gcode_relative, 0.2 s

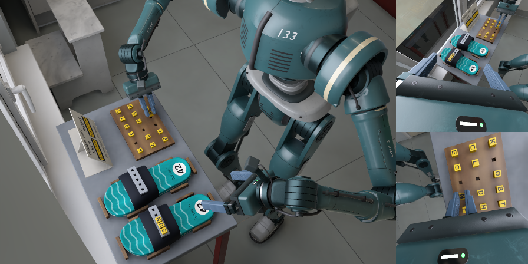R 336 -258 45, 8 46 -88, 98 -18 -1, 14. L 439 200 294, 31 -72 -62, -95 -19 -26, 110. Base. Camera 772 495 1179, -37 -43 -83, -77 64 1

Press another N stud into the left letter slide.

T1 G91 G1 X10.6 Y15.5 Z29.5 A0.0 B0.0 C0.0 S0.3
